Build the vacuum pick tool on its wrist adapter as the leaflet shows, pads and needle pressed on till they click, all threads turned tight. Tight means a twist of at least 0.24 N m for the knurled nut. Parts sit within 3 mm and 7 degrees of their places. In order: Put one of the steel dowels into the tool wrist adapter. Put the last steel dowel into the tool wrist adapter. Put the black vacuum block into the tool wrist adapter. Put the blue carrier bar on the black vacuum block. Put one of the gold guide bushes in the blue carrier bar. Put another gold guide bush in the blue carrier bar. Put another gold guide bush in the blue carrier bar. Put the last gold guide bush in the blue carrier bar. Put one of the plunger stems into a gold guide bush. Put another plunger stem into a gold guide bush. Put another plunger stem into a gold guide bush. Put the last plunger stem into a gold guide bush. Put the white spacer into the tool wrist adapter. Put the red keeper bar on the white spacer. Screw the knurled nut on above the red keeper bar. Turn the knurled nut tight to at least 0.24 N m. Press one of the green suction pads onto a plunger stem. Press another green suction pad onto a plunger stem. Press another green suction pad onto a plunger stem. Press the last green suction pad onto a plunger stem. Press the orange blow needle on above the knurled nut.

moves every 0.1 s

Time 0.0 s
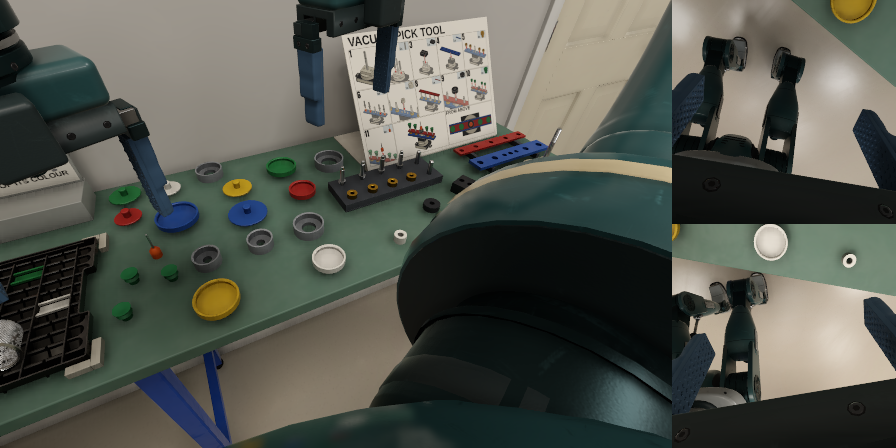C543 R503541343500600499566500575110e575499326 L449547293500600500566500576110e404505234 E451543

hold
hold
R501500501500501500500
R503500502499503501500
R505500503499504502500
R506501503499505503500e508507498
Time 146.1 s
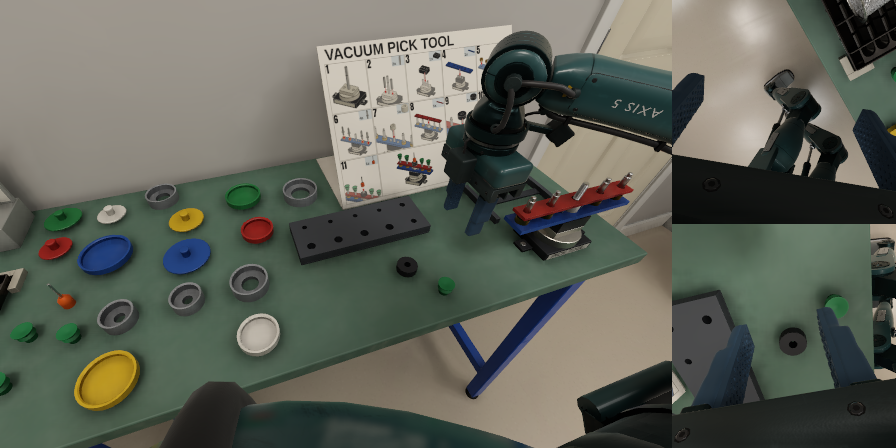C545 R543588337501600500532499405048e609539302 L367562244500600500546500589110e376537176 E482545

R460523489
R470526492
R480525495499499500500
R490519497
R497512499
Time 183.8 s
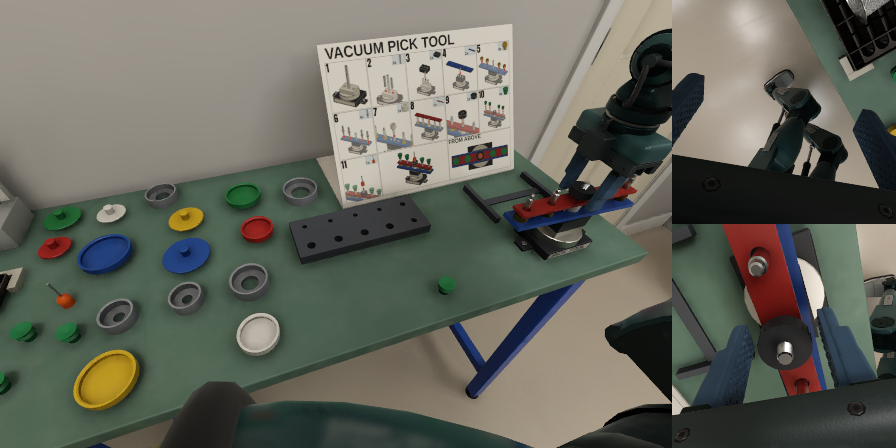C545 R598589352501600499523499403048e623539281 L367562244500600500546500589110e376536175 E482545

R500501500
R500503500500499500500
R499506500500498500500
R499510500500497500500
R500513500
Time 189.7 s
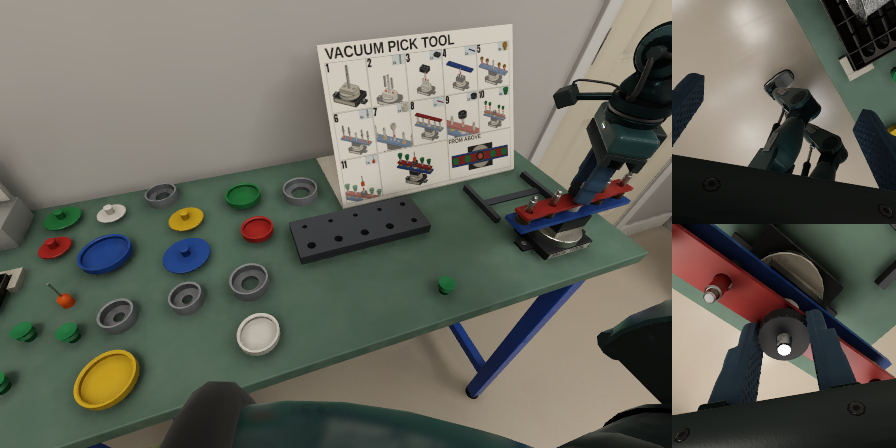C545 R598587352500600499543501590033e623539281 L367562244500600500546500589110e376536175 E482545

R501501500500552499500
R501501500500545500500
R501500500500526500500
hold
hold
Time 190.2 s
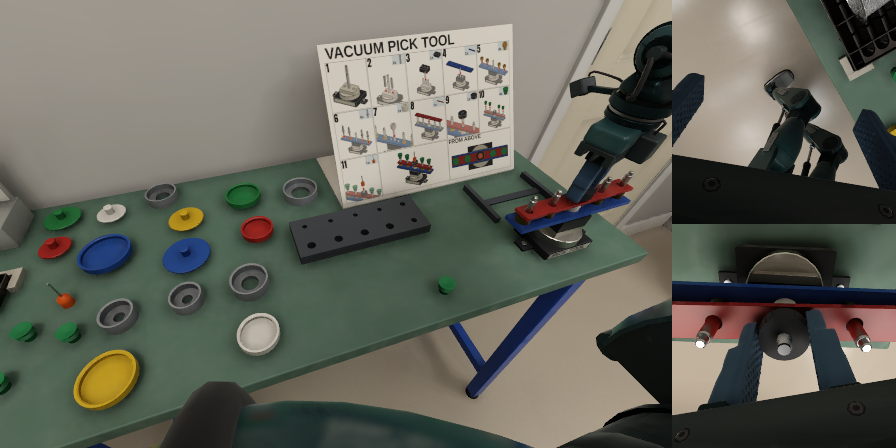C545 R598587352500600499583501556033e623540281 L367562244500600500546500589110e376536175 E482545

R501500500500494499510
R501500500500486499508
R500500500500469500500
R500500500500453500500
R500500500500447500500
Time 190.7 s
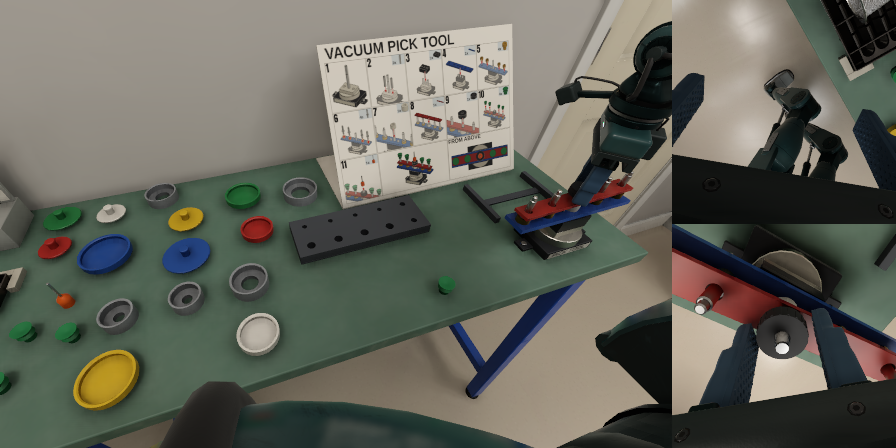C545 R598587352501600499541500591041e623540281 L367562244500600500546500589110e376536175 E482545

R500500500500446500500
R500500500500445500500
R500500500500445500500
R499500500500446500500
R500500500500446500500
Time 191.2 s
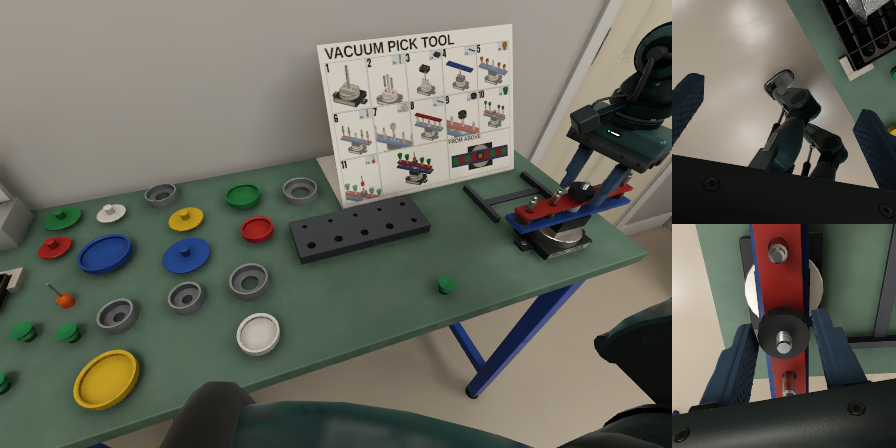C545 R598587352500600499443501582041e623539281 L367562244500600500546500589110e376536175 E482545

R500500500500445500500
R500500500500445500500
R500500500500445500500
R500500500500446500500
R500500500500446500500
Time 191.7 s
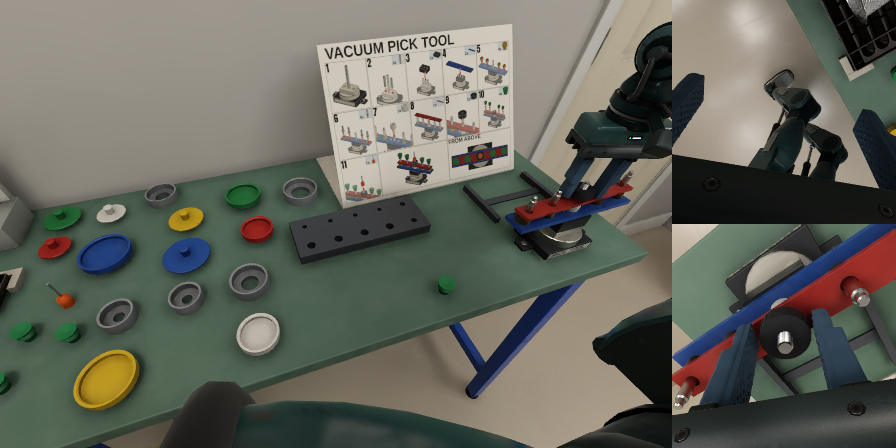C545 R598587352500600499400500503041e623539281 L367562244500600500546500589110e376536175 E482545

R500500500500446500500
R500500500500445500500
R500500500500445500500
R500500500500446500500
R500500500500446500500
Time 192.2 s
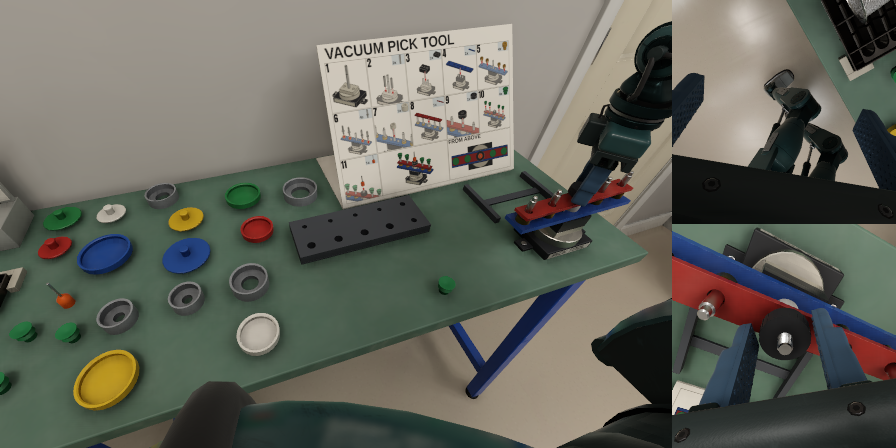C545 R598587352500600499455499411041e623540281 L367562244500600500546500589110e376536175 E482545

R500500500500446500500
R500500500500445500500
R500501500500445500500
R500501500500446500500
R500500500500446500500
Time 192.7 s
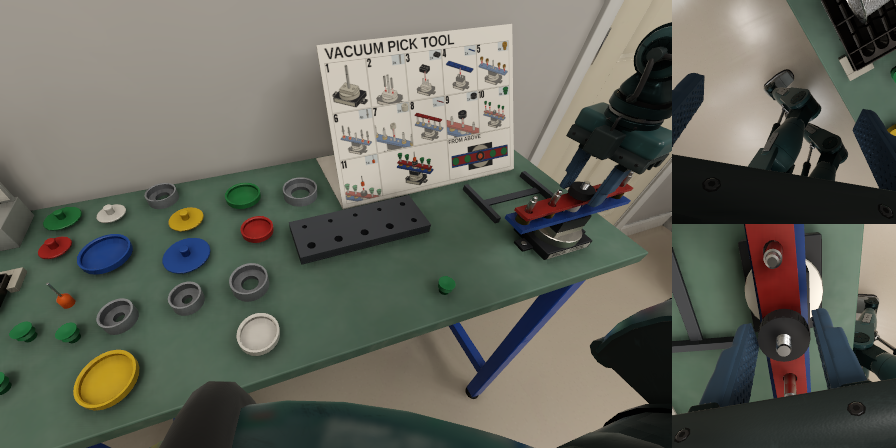C545 R598588352500600499554499416041e623540281 L367562244500600500546500589110e376536175 E482545

R500499500500446500500
R500500500500445500500
R500500500500445500500
R500500500500446499500
R500500500500450499500
